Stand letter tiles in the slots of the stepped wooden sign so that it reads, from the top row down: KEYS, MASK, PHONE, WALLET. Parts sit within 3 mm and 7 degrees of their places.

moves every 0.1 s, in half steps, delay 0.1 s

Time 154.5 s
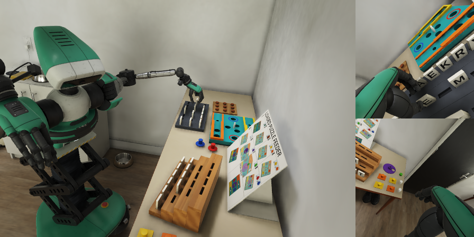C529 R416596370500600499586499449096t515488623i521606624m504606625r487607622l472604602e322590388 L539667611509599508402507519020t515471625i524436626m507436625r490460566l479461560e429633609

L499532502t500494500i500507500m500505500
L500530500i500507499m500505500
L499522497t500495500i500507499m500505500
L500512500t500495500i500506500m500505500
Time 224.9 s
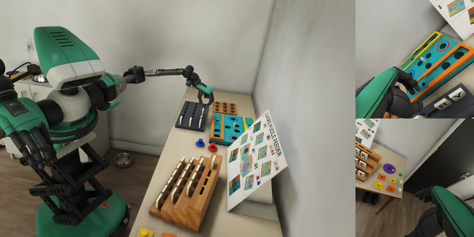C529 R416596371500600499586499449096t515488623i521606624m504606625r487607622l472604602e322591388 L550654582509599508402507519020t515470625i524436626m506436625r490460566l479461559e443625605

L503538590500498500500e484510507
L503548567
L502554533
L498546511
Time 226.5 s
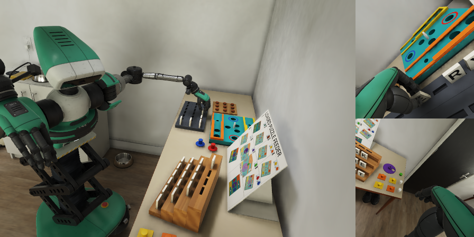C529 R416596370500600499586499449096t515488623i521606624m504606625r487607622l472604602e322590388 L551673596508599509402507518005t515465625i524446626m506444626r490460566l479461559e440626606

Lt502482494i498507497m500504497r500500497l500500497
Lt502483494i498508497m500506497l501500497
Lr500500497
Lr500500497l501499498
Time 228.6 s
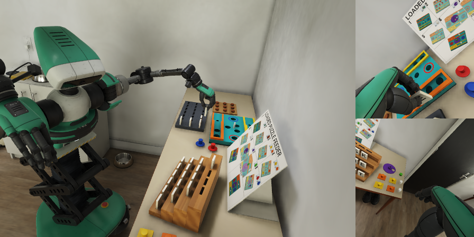C529 R416596370500600499586499449096t515488623i521606624m504606625r487607622l472604602e322590388 L547642540509599508403507523003t515462625i524445626m507443625r490458556l478458551e459622596

L493478392500504500500e554486455
L493480392500504500500e554478450
L493480392498504499500
L493482392498504499500
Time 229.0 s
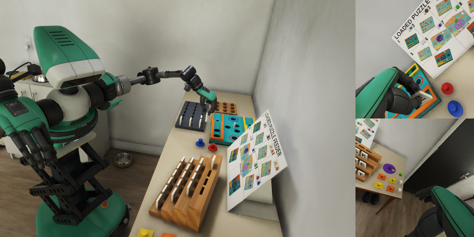C529 R416596371500600499586500449096t515488623i521606624m504606625r487607622l472604602e322590388 L546638517509599508404507525003t515462625i524445626m507443625r490458556l478458551e470618585

L491482391500504500500
L491482391501504498500
L491482391
L492484394498504499500e536480422
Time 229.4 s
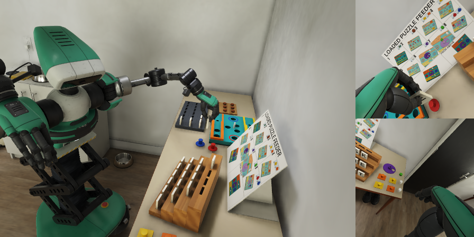C529 R416596370500600499586499449096t515488623i521606624m504606625r487607622l472604602e322590388 L544634494510599508404508528003t515462625i524445626m507443625r490458556l478458551e480615569

L493486392e530474416
L493486392500504500500
L491484391499504497500
L490492393
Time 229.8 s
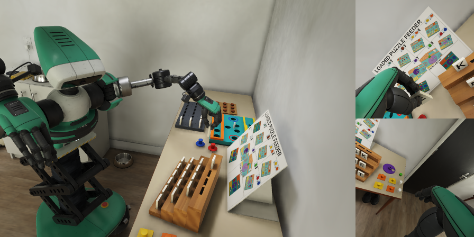C529 R416596370500600499586499449096t515488623i521606624m504606625r487607622l472604602e322590388 L543632470510599507405507530003t515462625i524445626m507443625r490458556l478458551e486611551

L493490392499502497500
L494490390e499480398
L493492392498504499500
L492492394t503485495r500499500
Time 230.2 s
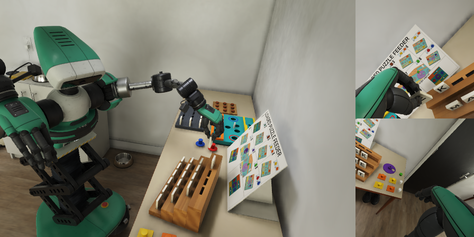C529 R416596370500600499586499449096t515488623i521606624m504606625r487607622l472604602e322590388 L541630447510599507406507532003t515462625i524445626m507443625r490458556l478458551e486607529

L493502401
L495528421
L498558448
L501568475
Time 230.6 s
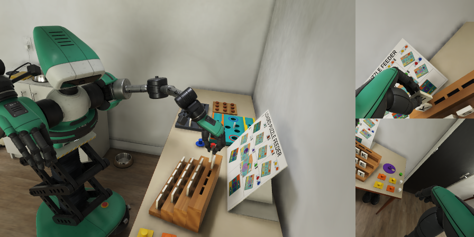C529 R416596370500600499586499449096t515488623i521606624m504606625r487607622l472604602e322590388 L540636430510599507406507532003t516462625i524445626m507443625r490457556l478458551e482609513

L502558492e505520503
L500532500
L499510502
hold
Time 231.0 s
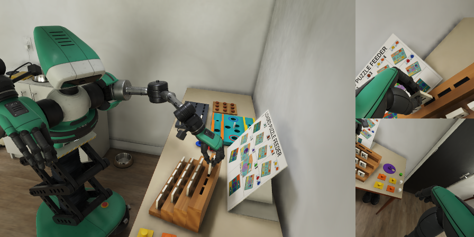C529 R416596371500600499586499449096t515488623i521606624m504606625r487607622l472604602e322590388 L540644429511599506406508532003t516462625i524445626m507443625r490457556l478458551e483612513

hold
L501506503
L500512504501498503500
L501510503
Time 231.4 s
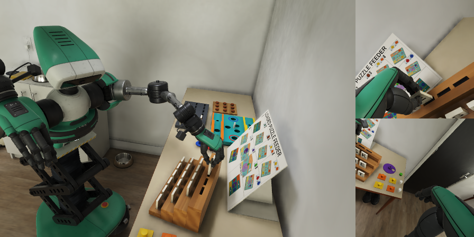C529 R416596370500600499586499449096t515488623i521606624m504606625r487607622l472604602e322590388 L540645429510599507406507532003t516462625i524445626m507443625r490457556l478458551e483613513

hold
hold
L499498502
hold
hold
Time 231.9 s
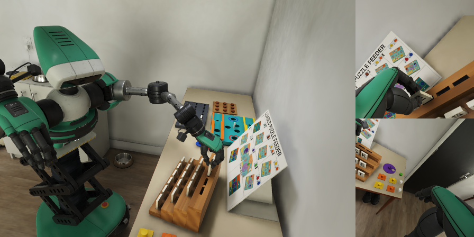C529 R416596370500600499586499449096t515488623i521606624m504606625r487607622l472604602e322590388 L540646429509599507405507532003t516462625i524445626m507443625r490457556l478458551e483613513

L500502500
L500506500498500499500
L500512500
L499514502
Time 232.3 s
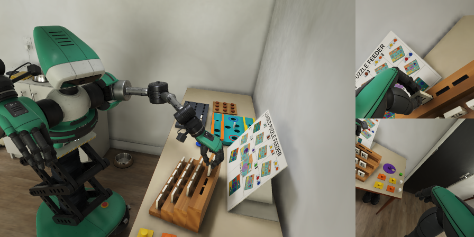C529 R416596370500600499586499449096t515488623i521606624m504606625r487607622l472604602e322590388 L540647429510599506405507532003t516462625i524445626m507443625r490457556l478458551e483614514

L497516501
L498514499
L500510500
hold
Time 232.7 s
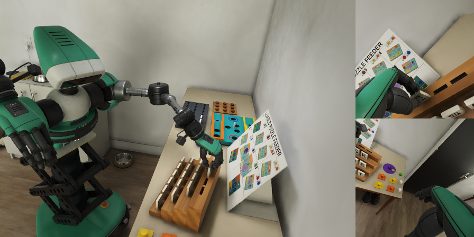C529 R416596370500600499586499449096t515488623i521606624m504606625r487607622l472604602e322590388 L540650429510599506405508532003t516462625i524445626m507443625r490457556l478458551e484615514

hold
L499500502t502492497i499505498m499503498
L497500501t500501500i500501500m500501500
Li500499500m500499500
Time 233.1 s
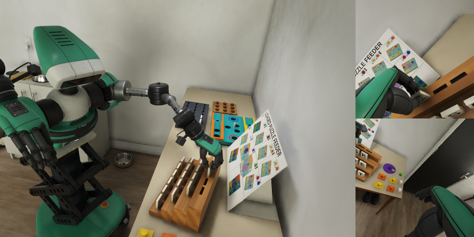C529 R416596370500600499586499449096t515488623i521606624m504606625r487607622l472604602e322590388 L540650429510599506405508532005t516463625i524444626m506443625r490457556l478458551e484615514

Lt500501500i500498500m500498500
Lt500501500i500498500m500497500
Lt500502500i500497500m500497500
L500498500t500504500i499496500m500497500
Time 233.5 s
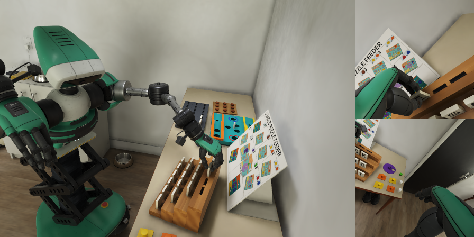C529 R416596370500600499586499449096t515488623i521606624m504606625r487607622l472604602e322590388 L540650429510599506405507532009t515465625i524442626m506440625r490457556l478458551e484615514

L500484500t500502500m500499500r500502504l500500502
L499464502t500500499i500500499m500501500r500501504l501502505
L499452513t500504500i500496499m500497500r500503504l501503506
L500448532t500504500r500501505l500501503
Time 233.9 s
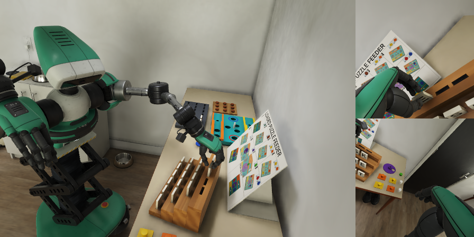C529 R416596370500600499586499449096t515488623i521606624m504606625r487607622l472604602e322590388 L540644430510599506405507532014t515467624i523439625m506439625r490459560l478460555e484613515

L503462562i500497500r500501505l500500502
L505486591r500499503l500500502e519494592
L504504609r500500502
L502508612502498501500
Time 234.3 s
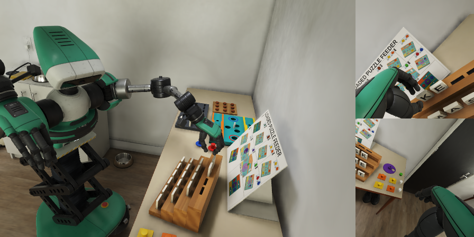C529 R416596370500600499586500449096t515488623i521606624m504606625r487607622l472604602e322590388 L541640447511599506406508532020t515471625i523436625m506436625r490460565l478460558e487612532

L503508610502496501500r500500501l501500501
L503510610501496503500
L503512610501496503500e485510598
L503512610501496503500l500501501e478506594
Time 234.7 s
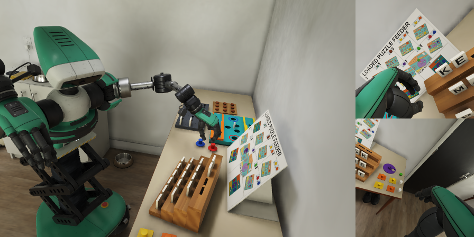C529 R416596370500600499586499449096t515488623i521606624m504606625r487607622l472604602e322590388 L541642471510599506405508529020t515471625i523436625m506436625r490460566l479460559e486615554

L503512610502496501500
L503512610502496501500
L504514609502494501500
L504514609
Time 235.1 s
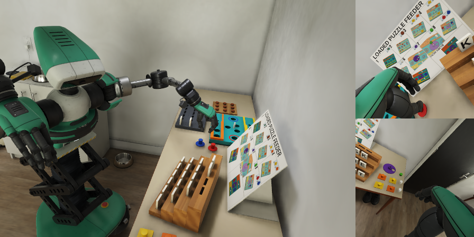C529 R416596370500600499586499449096t515488623i521606624m504606625r487607622l472604602e322590388 L542644494510599507404508526020t515471625i523436625m506436625r490460566l478461560e479618573

L504514609501496503500
L504516609499494502500
L502518608500494500500
L504516609
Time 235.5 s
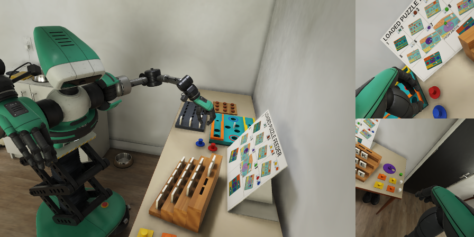C529 R416596370500600499586499449096t515488623i521606624m504606625r487607622l472604602e322590388 L543648517510599507403508522020t515471625i523436625m506436625r490460566l478461560e468621588

L504516609502496501500
L504518609
L503520606
L503522606500498500500
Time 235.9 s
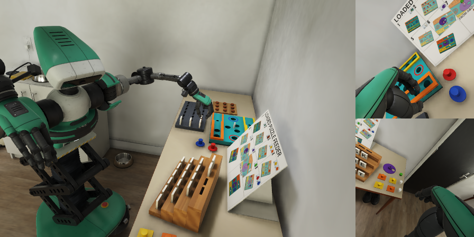C529 R416596370500600499586499449096t515488623i521606624m504606625r487607622l472604602e322590388 L544652540509599508402507521020t515471625i523436625m506436625r490460566l478461560e455623599

L503530599500496500500e449510533
L503542587e454512524
L501552558
L500556528
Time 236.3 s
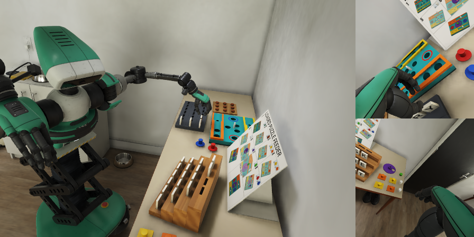C529 R416596371500600499586499449096t515488623i521606624m504606625r487607622l472604602e322590388 L544660558509599508402507519020t515471625i523436625m506436625r490460566l478461560e445625604

L500540507
hold
hold
hold
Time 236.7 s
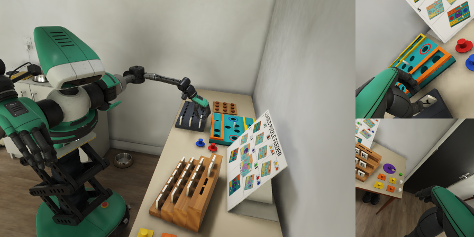C529 R416596370500600499586499449096t515488623i521606624m504606625r487607622l472604602e322590388 L544666559509599509402507519020t515471625i523436625m506436625r490460566l478461560e444625605

L497514501
L496528500500498500500t500497500i500503500m500503500
L496534500t500494500i500505500m500505500
L498532499i500505500m500505500
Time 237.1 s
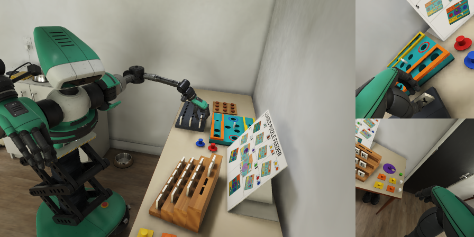C529 R416596370500600499586499449096t515488623i521606624m504606625r487607622l472604602e322590388 L544670559509599509402507518015t515468625i523439626m506438625r490460566l478461560e444625605

L500524500t500495500i500505500m500505500
L500512500t500495500i500505500m500505500
Lt500495500i500506500m500505500
Lt500500499m500501500
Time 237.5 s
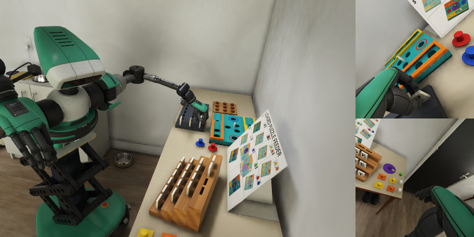C529 R416596370500600499586499449096t515488623i521606624m504606625r487607622l472604602e322590388 L544674559509599509402507518005t515464625i524444626m506444626r490460566l478461560e444625605

Lt500494497i499503498m500502498l501500499
Lt501487495i499504497m499504497r500500497l501500497
Lt502483494i499505497m499506497
Lt502485495r500500497l501500497
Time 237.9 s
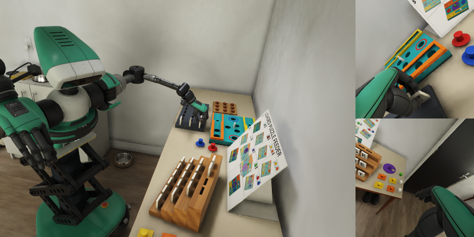C529 R416596370500600499586499449096t515488623i521606624m504606625r487607622l472604602e322590388 L544674559509599509402507518004t515463624i524444625m506444625r490460564l479461557e444625605

Li498507498m500507497r500500497l501499497
hold
L500496500r500500497l500500498
L500478500r500499497l500500498
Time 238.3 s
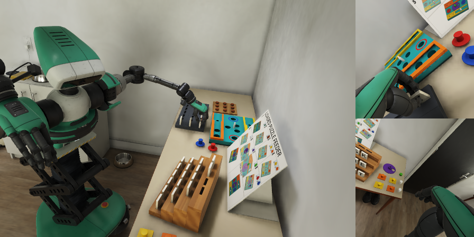C529 R416596370500600499586499449096t515488623i521606624m504606625r487607622l472604602e322590388 L544674559509599509402507518003t515462624i523444625m506444625r490460561l479460554e444625605

L501454498
L501428491
L499412478i499507497r500499498l500499498
L497420450
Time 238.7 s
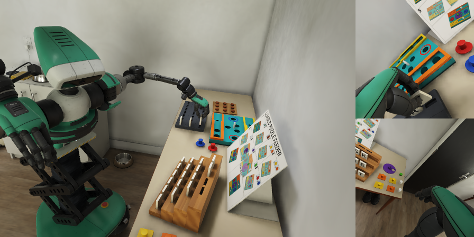C529 R416596371500600499586499449096t515488623i521606624m504606625r487607622l472604602e322590388 L544660557509599508402508518003t515462624i523444625m506444625r490459558l479460552e445624604

L495440421
L496456403500502500500r499499499l500499499
L495464398
L494468395502504501500
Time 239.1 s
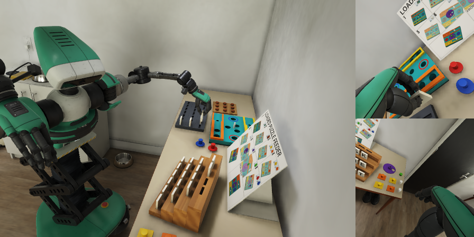C529 R416596370500600499586499449096t515488623i521606624m504606625r487607622l472604602e322590388 L543649538509599508402508519003t515462624i523444625m506444625r490458556l478459551e456623598

L494468395
L494470395500504500500e561484447
L494470395498504499500e555478444
L493470397498504499500
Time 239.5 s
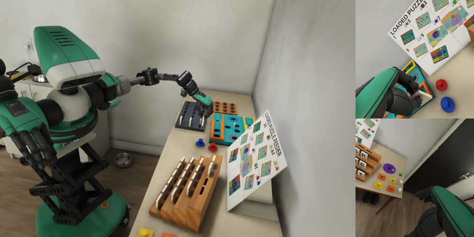C529 R416596370500600499586499449096t515488623i521606624m504606625r487607622l472604602e322590388 L542643516509599508403507522003t515462624i523444625m506444625r490458556l478459551e469620586

L492476394500504500500
L495476393500504500500
L495476393500506500500
L494476395e537476420
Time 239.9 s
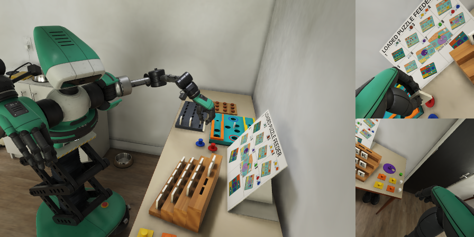C529 R416596370500600499586499449096t515488623i521606624m504606625r487607622l472604602e322590388 L540638493509599508403507525003t515462624i523444625m506444625r490458556l478459551e480616570

L492478394498504499500e531476419
L492480394498504499500e527480414
L493480392499506497500e521480408
L493482392e515480402
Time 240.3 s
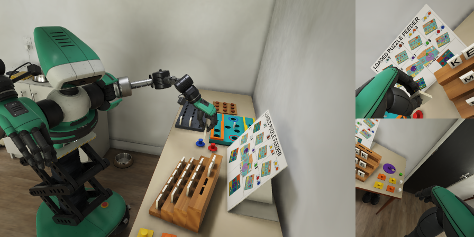C529 R416596370500600499586499449096t515488623i521606624m504606625r487607622l472604602e322590388 L539634470509599507404507528003t515462624i523444625m506444625r489458556l478459551e486612551

L493482392498504499500e507480405
L492488394500504500500
L495488393498504499500
L496488391499504497500
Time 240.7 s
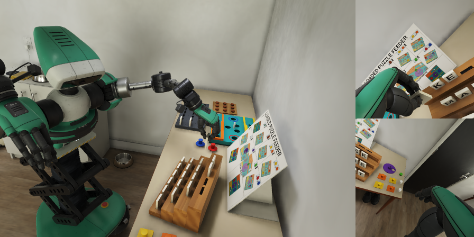C529 R416596370500600499586499449096t515488623i521606624m504606625r487607622l472604602e322590388 L538631447509599507405507531003t515462624i523444625m506444625r489458556l478459551e486608530

L495488393
L494490395499502497500
L494500402
L496530424
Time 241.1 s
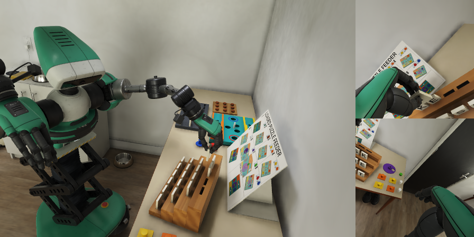C529 R416596370500600499586499449096t515488623i521606624m504606625r487607622l472604602e322590388 L536630424509599507406507532003t515462624i523444625m506444625r490458556l478459551e478606506

L498556448e479516456
L501566475498502499500
L501556494
L502536501
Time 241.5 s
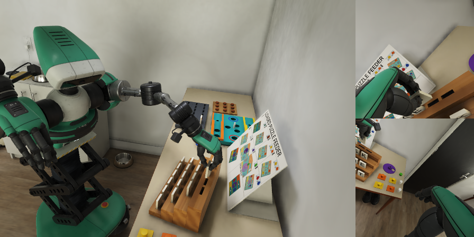C529 R416596370500600499586499449096t515488623i521606624m504606625r487607622l472604602e322590388 L536642417510599507406507533003t515462624i523444625m506444625r489458556l478459551e477611500

L500512500
hold
hold
L497510501500502500500
